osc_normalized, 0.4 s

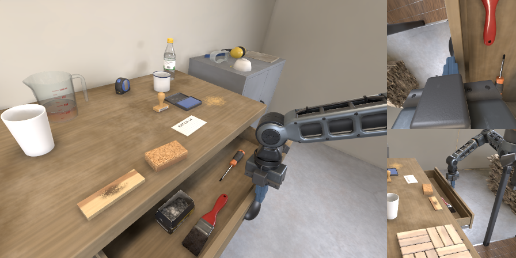R 495 -354 99, -18 0 -98, 98 0 -18, 0. Camera 456 82 562, 48 -67 -56, -76 -64 10

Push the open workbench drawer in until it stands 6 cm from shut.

[0.235, 0.004, -0.015, -0.011, -0.262, 0.003, 1.00]
